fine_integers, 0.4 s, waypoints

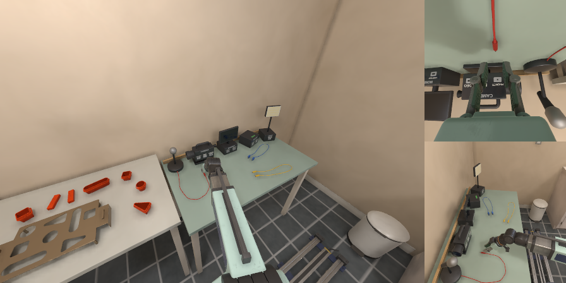R 694 -204 75, 62 -9 -78, 15 99 0, 28. Base. Camera 31 126 819, 71 -41 -57, -50 -86 0
69375,-20402,7457,1827,24646,-610,2828,0,0,0

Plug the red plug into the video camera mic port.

68464,-20437,6273,1719,24653,-572,2777,-2,0,0
